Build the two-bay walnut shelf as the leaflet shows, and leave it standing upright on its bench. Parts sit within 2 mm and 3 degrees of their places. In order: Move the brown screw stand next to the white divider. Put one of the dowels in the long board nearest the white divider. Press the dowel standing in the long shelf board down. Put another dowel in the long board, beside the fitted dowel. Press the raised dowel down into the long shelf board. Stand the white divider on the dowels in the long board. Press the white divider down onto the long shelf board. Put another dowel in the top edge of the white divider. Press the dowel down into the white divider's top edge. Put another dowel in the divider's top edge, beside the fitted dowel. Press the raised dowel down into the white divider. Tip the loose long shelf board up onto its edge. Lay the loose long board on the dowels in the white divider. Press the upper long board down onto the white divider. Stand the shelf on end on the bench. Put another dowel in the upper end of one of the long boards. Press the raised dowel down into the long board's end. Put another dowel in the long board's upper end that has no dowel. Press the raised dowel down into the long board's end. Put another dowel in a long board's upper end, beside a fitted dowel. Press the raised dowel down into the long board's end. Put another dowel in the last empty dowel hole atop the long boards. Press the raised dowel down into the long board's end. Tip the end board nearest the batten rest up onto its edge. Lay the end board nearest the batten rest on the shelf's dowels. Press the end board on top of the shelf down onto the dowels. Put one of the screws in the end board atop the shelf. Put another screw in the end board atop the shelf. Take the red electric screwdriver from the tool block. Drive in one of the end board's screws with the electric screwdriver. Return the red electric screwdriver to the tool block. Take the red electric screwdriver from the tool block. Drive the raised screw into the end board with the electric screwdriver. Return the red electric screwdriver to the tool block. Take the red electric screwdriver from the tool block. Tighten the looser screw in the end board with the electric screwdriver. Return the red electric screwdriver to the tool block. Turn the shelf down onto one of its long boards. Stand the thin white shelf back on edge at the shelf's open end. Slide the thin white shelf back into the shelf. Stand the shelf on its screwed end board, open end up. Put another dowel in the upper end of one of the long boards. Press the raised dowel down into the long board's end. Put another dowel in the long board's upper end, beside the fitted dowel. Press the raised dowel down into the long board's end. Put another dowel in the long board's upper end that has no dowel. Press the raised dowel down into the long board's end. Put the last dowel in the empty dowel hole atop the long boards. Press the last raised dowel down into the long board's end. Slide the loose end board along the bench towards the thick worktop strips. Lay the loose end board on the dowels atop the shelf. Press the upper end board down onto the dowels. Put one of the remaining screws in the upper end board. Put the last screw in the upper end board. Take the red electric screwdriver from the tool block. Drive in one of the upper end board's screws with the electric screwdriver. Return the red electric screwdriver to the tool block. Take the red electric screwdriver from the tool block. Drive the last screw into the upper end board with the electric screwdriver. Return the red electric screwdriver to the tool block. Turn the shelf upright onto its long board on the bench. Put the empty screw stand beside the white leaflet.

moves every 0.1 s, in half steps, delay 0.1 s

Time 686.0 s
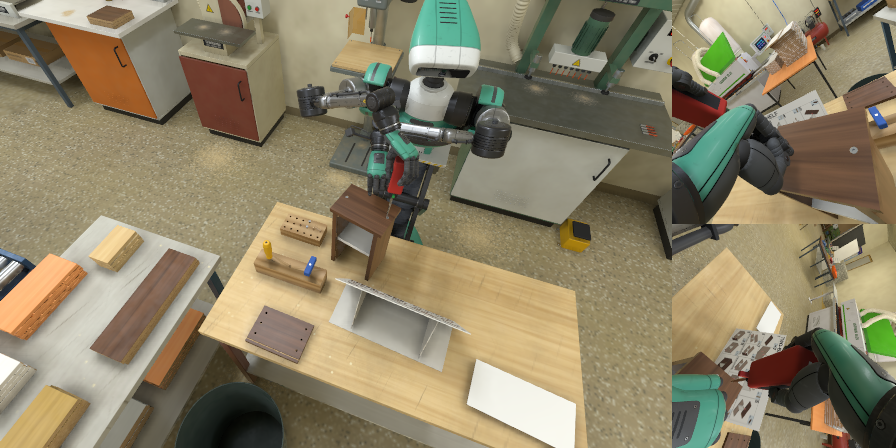C552 R551672425484593467587498451035t516522624i521575626m504568624r488563621l472567609e488665505 L540707439498595469508531595000t521456580i518455624m506456575r490460566l478461560e624657450

R425480488504504499500 L576488456i500498501
R399494485504506499500e478504525 L587488449i500498501
R389498483504508499500e478506527 L589486449i500498501
R387498485504508499500e483508522 L589484449
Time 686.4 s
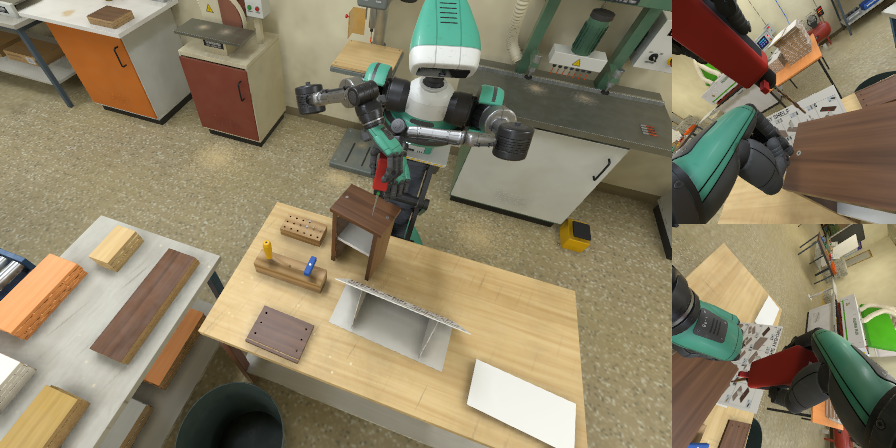C552 R535668422484594470585498448035t515522624i521575626m504568624r488563621l472567609e485666509 L556704429497595469507531595000t521456580i518453624m506456575r490460566l478461560e644656446

R389498485504506497500e490502511 L589486449
R391496486504506499500 L591486450
R391496486504508499500t499513497i499484496m501501501 L591486450
R391498486504508499500 L578486456
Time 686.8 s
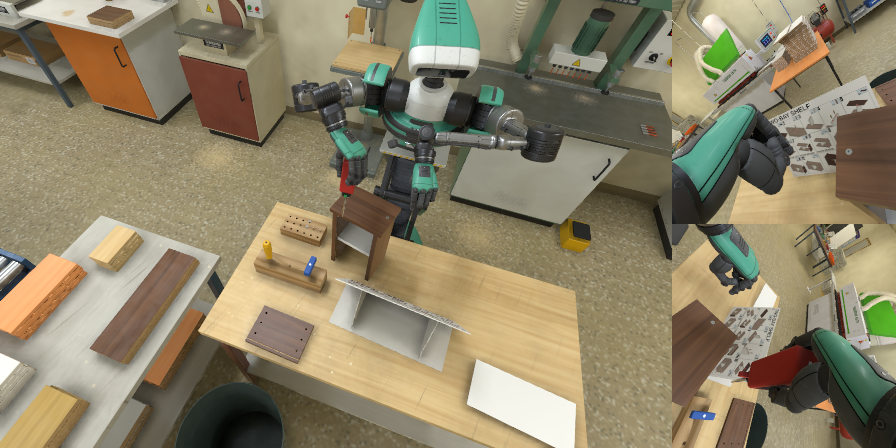C552 R510668419484595474583498444035t515522624i521575626m504568624r488563621l472567609e483666511 L575701418498595469508531595000t521456580i518452624m506456575r490460566l478461560e666658449

R391502484506506499500 L561490466
R393512484504506499500t501514497i498486497 L537494479
R397528486504506499500 L515496492
R409552488504506499500
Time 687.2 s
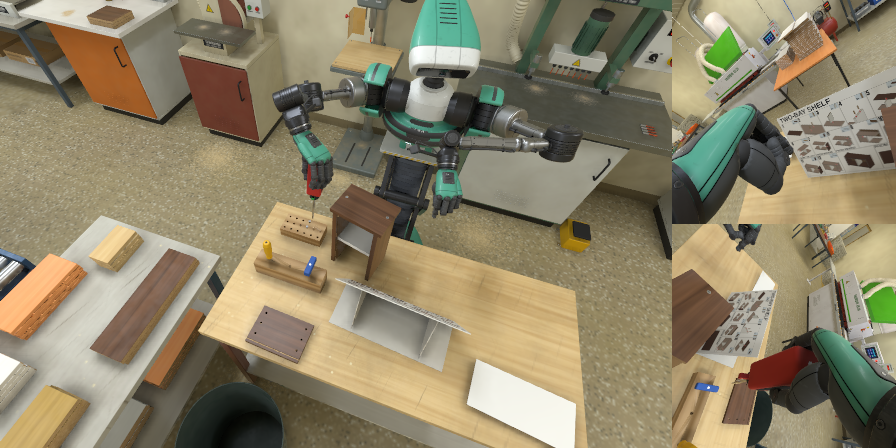C552 R488670416486596478580498440035t514521624i521574626m504568625r488563621l472567609e486665508 L587700412498595469507531595000t521456580i518452625m506456575r490460566l478461560e676660451

R429576491504506501500e496518497
R448594493502506500500
R464602495502504500500
R476606497502502500500
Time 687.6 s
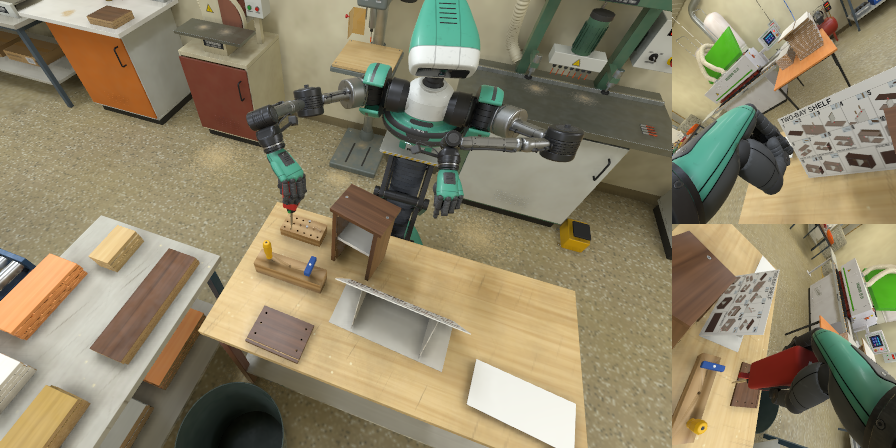C552 R473688414486597481577499437035t514521624i521575626m504568625r488563621l472567609e484672509 L587699412498595469507531595000t521456580i518452625m506456575r490460566l478461560e676660451

R484606498502502498500 L502500500
R486608498500504498500
R486608498500504498500e490546517
R490600501e493538509
